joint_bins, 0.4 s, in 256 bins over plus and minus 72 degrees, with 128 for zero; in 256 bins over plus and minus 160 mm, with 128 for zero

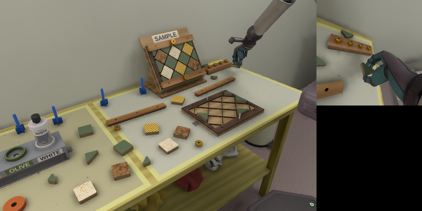R joints 11 54 -1 86 -65 8 77, 670 -144 66, 0 0 -100, 90 -44 1, 30, tips 15 23 125, 24 69 125, 7 68 126, -10 40 58, -21 40 53. Torso joints 723. Base. Camera -203 880 610, 74 -41 -53, -51 -86 -4

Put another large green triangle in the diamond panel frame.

95 121 96 150 132 95 122 42 128 128 128 128 128 128 128 128 128 128 129 127 128 129 127 128 128 128 128
